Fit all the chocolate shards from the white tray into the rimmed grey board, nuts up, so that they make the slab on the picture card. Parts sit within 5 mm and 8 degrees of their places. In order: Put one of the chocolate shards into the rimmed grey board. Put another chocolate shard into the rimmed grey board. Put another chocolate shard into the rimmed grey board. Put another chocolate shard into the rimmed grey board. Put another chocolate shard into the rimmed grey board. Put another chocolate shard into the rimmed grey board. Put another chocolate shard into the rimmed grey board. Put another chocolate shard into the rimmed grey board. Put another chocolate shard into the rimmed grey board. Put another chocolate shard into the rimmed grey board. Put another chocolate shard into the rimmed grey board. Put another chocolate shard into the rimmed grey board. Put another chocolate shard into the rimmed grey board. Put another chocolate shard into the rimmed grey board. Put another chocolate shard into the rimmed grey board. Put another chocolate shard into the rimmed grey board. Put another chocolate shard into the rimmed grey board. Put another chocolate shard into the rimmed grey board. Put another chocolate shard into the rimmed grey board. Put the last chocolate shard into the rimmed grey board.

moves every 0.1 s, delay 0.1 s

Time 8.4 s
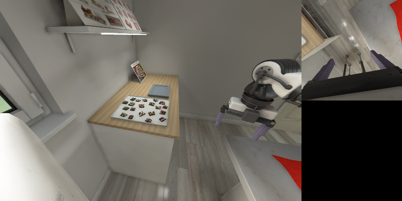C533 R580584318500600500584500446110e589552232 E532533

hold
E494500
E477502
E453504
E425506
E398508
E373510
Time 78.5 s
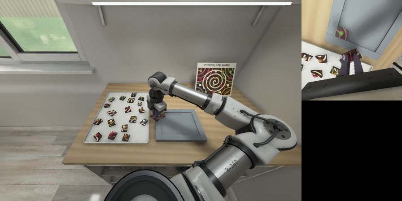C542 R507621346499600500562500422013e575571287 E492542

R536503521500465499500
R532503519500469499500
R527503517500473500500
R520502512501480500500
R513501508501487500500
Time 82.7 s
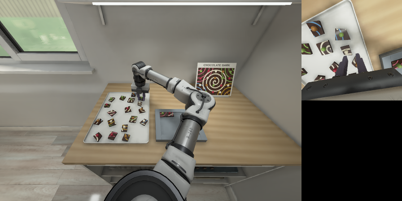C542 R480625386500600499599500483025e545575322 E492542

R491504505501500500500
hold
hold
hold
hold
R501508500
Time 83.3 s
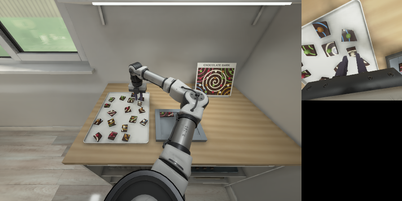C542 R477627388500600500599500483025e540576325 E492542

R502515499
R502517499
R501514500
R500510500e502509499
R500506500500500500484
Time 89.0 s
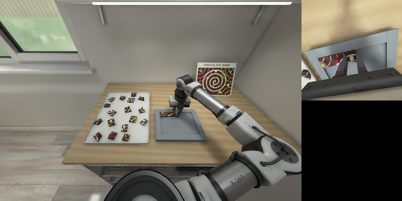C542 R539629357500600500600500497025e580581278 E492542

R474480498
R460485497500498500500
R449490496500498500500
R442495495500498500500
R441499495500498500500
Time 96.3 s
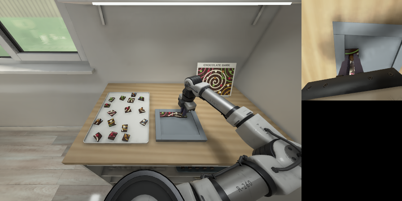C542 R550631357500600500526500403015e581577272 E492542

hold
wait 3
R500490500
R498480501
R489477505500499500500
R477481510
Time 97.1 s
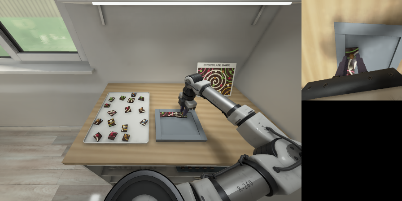C542 R550627357500600501526500403025e581575273 E492542

R464486516500499500500
R454490520
R448494522500498500500
R447498523
R446501524500499500500
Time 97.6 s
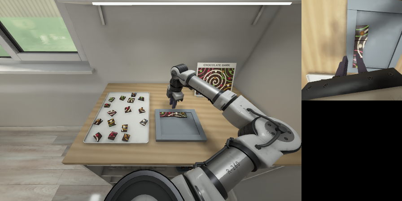C542 R530619366500600500528500404025e574570288 E492542

R446501524500499501500
R446500523500498501500
R446499523
R446499524500499500500
R446500524501498500500
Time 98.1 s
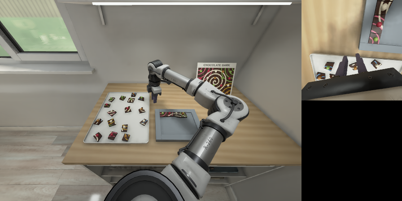C542 R501619379500600500530500405025e558569310 E492542

R446501524501498500500
R446501523
R446502523500499500500
R446505524
R447508524501498500500
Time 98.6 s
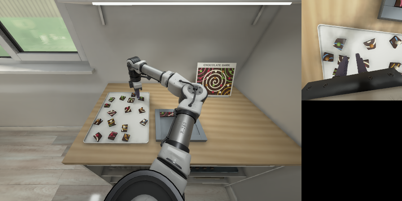C542 R472620391500600499532499405025e534569327 E492542

R448510523
R454511521501499500500
R461511518501499500500
R472510513
R482506508501499500500
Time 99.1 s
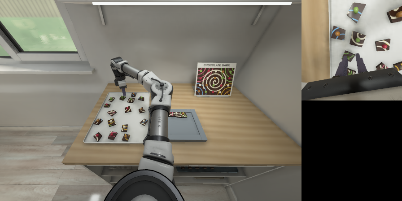C542 R446625403500600499535499406025e506572336 E492542

R493503504
R498501502
hold
hold
R501508500
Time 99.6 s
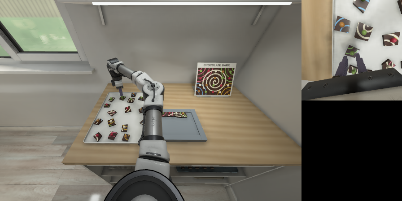C542 R441627405500600500535500406025e500573337 E492542

R501516500
R501518500
R501514500
R501509500
R500506500500500501484
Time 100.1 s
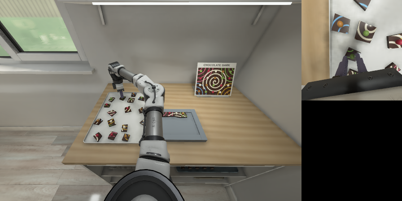C542 R442633405500600500535500406025e501577337 E492542

R499504500
hold
R500501499
hold
R500501500
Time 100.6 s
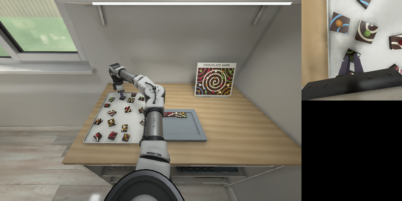C542 R442635405499600500535500406013e502578337 E492542

R500501500500500500495
R500501500500500500504
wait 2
R500488500
R502476500
R510470496500499500500
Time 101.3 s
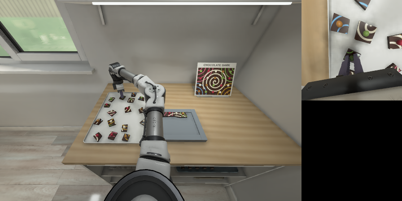C542 R442632405499600500535500406013e502577337 E492542

R522472491500498499500
R537477486500497500500
R549483481499496500500
R557491477499496500500
R560497476499496500500
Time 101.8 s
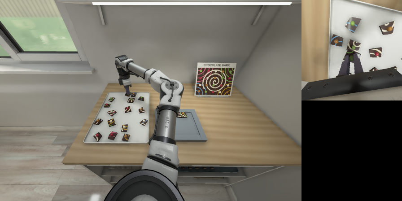C542 R459620398500600501540501408013e518569333 E492542

R561500476499496500500
R561501476499496500500e554505471
R560501476499495500500e550504468
R560501476499495500500e546504466
R560500476500496500500e543502463
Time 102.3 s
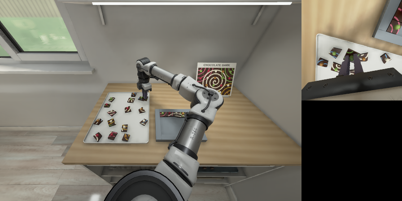C542 R494619384500600500548501412013e553570315 E492542

R561500476500496500500
R561500476499496500500
R560500477499496500500
R559501477499496499500
R560502476500495499500
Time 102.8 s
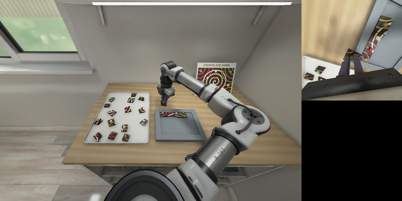C542 R523620372499600500554501416013e569571297 E492542

R560503476500495500500
R559504477500496500500
R552504480499497500500
R544504483499497500500
R532504487500498499500
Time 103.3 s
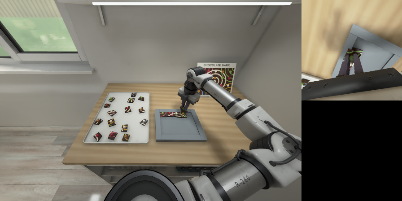C542 R553621360499600500560500420013e580574276 E492542

R521503492500499499500
R510501496
hold
hold
hold
R500507500
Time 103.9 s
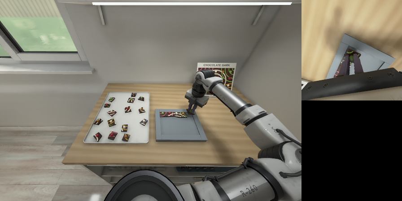C542 R561622357500600500562500421013e582574270 E492542

R500514500
R500515499
R501512499
R501509500501499500500
R500507500
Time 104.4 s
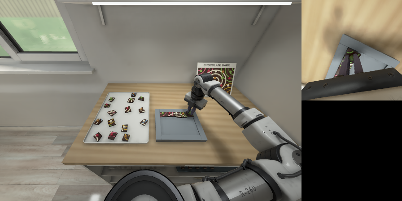C542 R561628356500600500561500421013e582577269 E492542

R499505500500500500500
R500504500
hold
R500501500
hold
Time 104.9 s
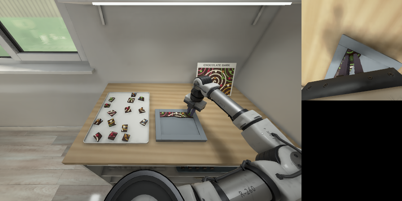C542 R561630357500600500562500421013e582578269 E492542

hold
R500501500500500500512
hold
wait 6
R500490500
R498481499
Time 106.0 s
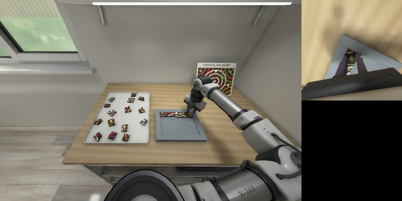C542 R561631357500600500562500421025e582579269 E492542

R488478496500497500500
R475481493500495500500
R461485489500493500500
R450489486500491500500
R445495484500490500500
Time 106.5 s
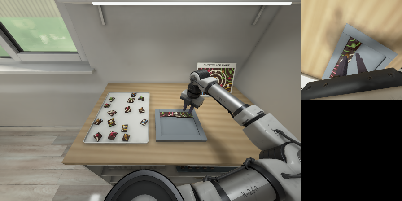C542 R551621354500600500567500426025e582573269 E492542

R443499483499490501500
R442500483499490501500
R442500483500489500500
R442500483500489500500
R442500483499490501500
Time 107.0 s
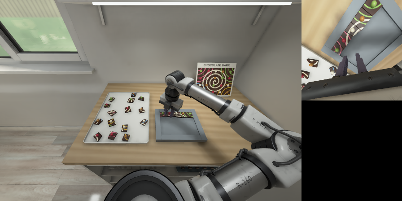C542 R521620345501600500580500440025e579571277 E492542

R442500483499490501500
R442500483500490501500
R442500483500490501500
R442501483500490500500
R442502484500490500500
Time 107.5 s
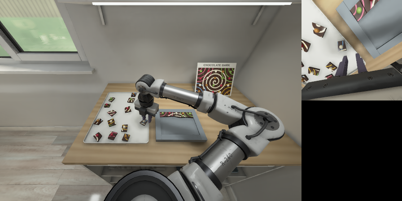C542 R490620336500600500590500456025e570568295 E492542

R443504484500490501500
R444507483500489501500
R444510483500490500500
R450511485500491500500
R458511488500492501500
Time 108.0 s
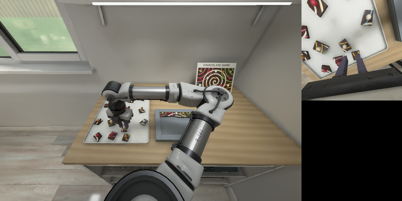C542 R459623328501600500596500473025e548565317 E492542

R470509492500494501500
R481506495
R491503498500499501500
hold
hold
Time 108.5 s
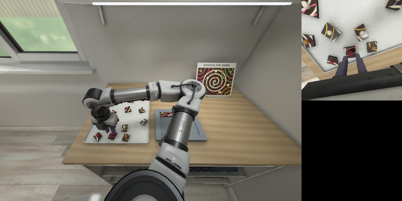C542 R444627324500600500598500482025e535565326 E492542

R498501500
R496504500
R497509501
R499513501
R500515500
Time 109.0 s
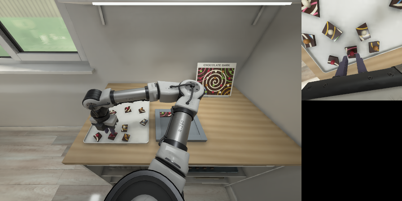C542 R443629324499600500598501482025e534566327 E492542

R500513499
R500510499
R500507500500499500484
R500504500
hold
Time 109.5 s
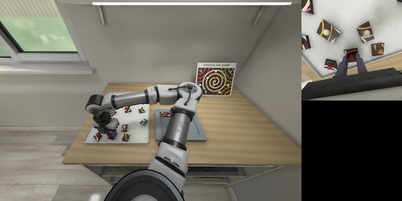C542 R443635324500600500598500483025e533569328 E492542

hold
hold
hold
hold
R500500500500501500495
hold
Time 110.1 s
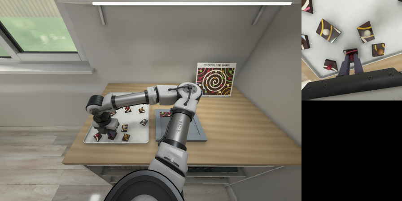C542 R443635324500600500599500483013e533569328 E492542

hold
R500488500
R501476501500501500500
R506475502500508500500
R511481504499518500500
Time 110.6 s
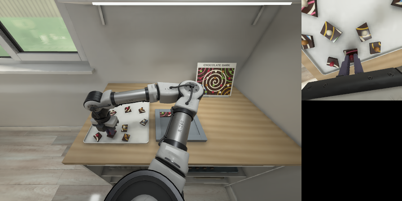C542 R444629324499600500598501480013e534567327 E492542

R519483506499527499500
R524482508500532499500
R529486509500535500500
R532491510500536500500
R534496511500536500500
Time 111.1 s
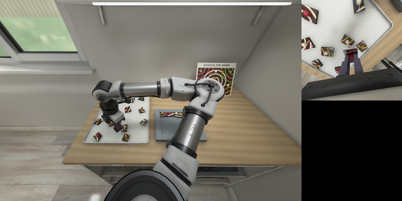C542 R456620328500600500573500432013e544560319 E492542

R534499511500536500500
R534500511500536500500
R534500511500536499500
R534500511500536499500
R534500511500536500500
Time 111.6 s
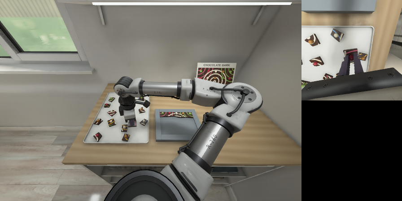C542 R474620334500600500515500401013e558555305 E492542

R534501511500536500500e519500475
R534501511500536500500e520514480
R534502511500536499500e518513481
R534502511500536499500
R534502511500536499500
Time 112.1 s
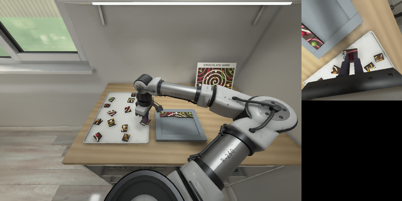C542 R493620339500600500450500413013e568558292 E492542

R534502511500536500500
R534503511500536500500
R533503511500535500500
R530502510500532500500
R526502508500527499500e507505489
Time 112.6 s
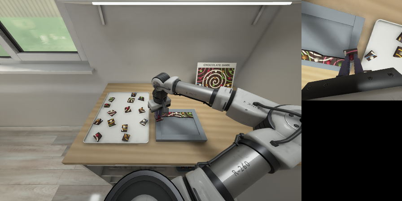C542 R511621345500600500407500462013e573555281 E492542

R519502506500520499500e508515495
R512502504500513500500e505513498
R505501502500506500500
R501500501
hold
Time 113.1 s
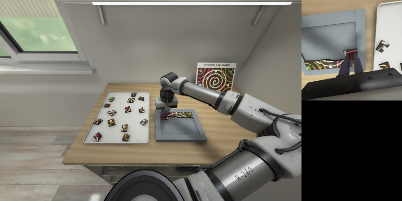C542 R518622347500600500401500489013e576559278 E492542

hold
R499507501
R499514502
R499515501
R500512500
R500508500
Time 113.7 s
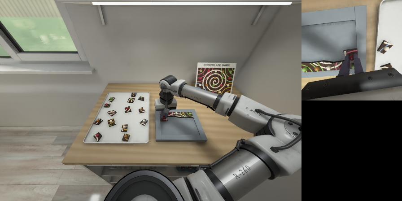C542 R518627348500600500401500488013e576561279 E492542

R500507500
R500505500
R500504500
hold
hold
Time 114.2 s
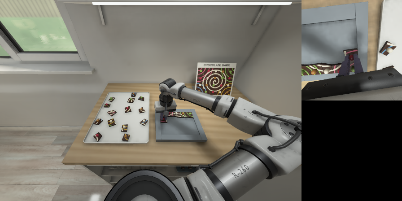C542 R518630348500600500401500488013e576562280 E492542

hold
R500500500500500500512
hold
hold
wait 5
R500491500
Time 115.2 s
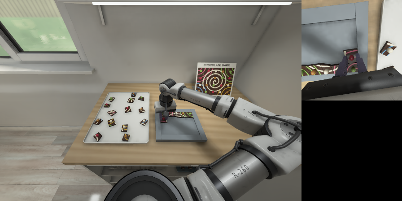C542 R518630348500600500401500488025e576562280 E492542

R498481501500499500500
R487477503500491500500
R473480506500482500500
R457486509500474500500
R445491511500469500500
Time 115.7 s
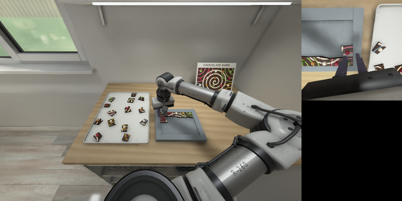C542 R510621350500600500404500471025e571559287 E492542

R439495513500465500500
R437498513500464500500
R437500513500464501500
R437501513500465501500
R437502513501465500500
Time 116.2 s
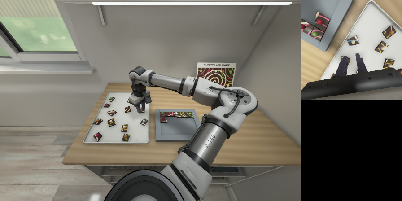C542 R480619356500600500436500423025e557560308 E492542

R436504513501464500500
R437507514500464501500
R439510514500465501500
R445512512501469501500
R454512509501474501500
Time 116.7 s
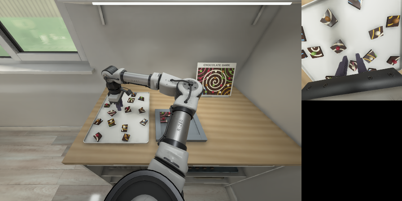C542 R447622363500600499497499400025e530565328 E492542

R467509507501481500500
R479506505501487500500
R490503503
R497502501500498501500
hold
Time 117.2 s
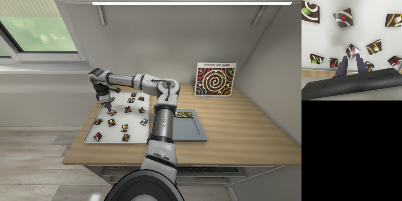C542 R431627367500600500529500404025e515569334 E492542

R501500500
hold
hold
R501507500
R502515500
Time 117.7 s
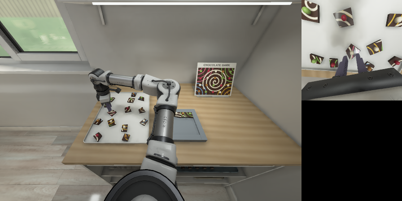C542 R431627367500600500529500404025e515569334 E492542

R502517500
R501514500
R501510499
R500507500500500500484
R500504500
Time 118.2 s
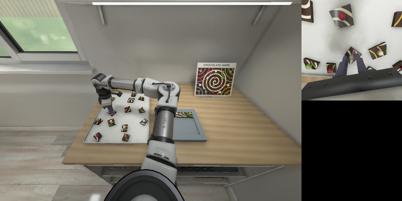C542 R432634366500600500529500404025e516573334 E492542

R500502500
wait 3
R500500500500500500495
hold
hold
R500488500
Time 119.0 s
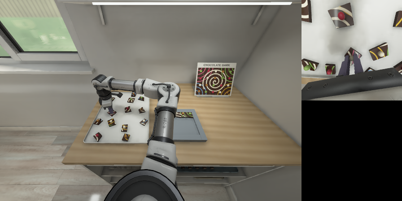C542 R432635366500600500529500404013e516573334 E492542

R502475500500502500500
R510471499500510500500
R520475496500519500500
R533479494500527500500
R543482492499533500500
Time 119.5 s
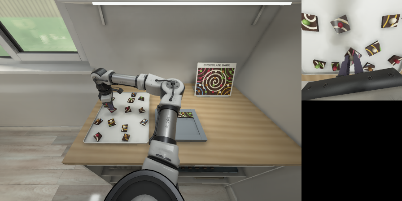C542 R436624366500600500515500401013e520567332 E492542

R550489491499536500500
R553496490499537499500e545493476
R554500490499537499500
R555500490500537500500
R555500490500537500500
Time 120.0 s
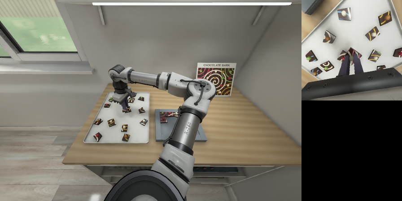C542 R462620361500600500452500412013e543562320 E492542

R555500490499537499500
R554500490499537499500
R554501490500537500500
R554501490500538500500
R554502490499538500500
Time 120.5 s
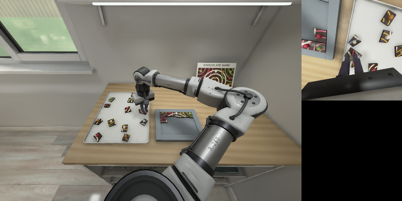C542 R491620355500600500407500463013e563557300 E492542

R554503490499537500500
R553504491500536499500
R548504492500533499500
R541504493500528500500
R530503495500520500500
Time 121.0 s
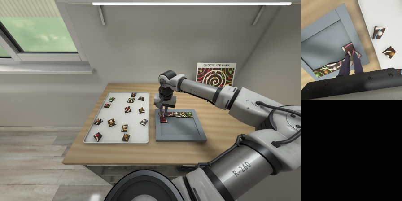C542 R519621350500600500404500529013e574554279 E492542

R519502497499513500500
R509501499499506499500
hold
hold
R500507499
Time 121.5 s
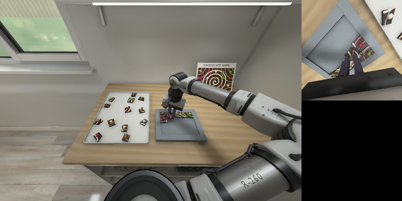C542 R529622348500600500413500549013e576554272 E492542

R500514499
R500515500
R500512500501501501500
R500509500
R500507500500500500500
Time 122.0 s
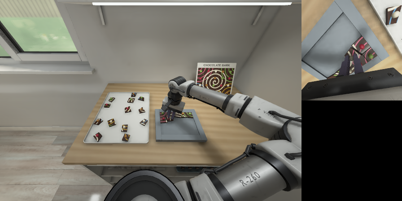C542 R529629348500600500413499550013e577557273 E492542

R500505500
R500504500
hold
hold
R500501500500500500512
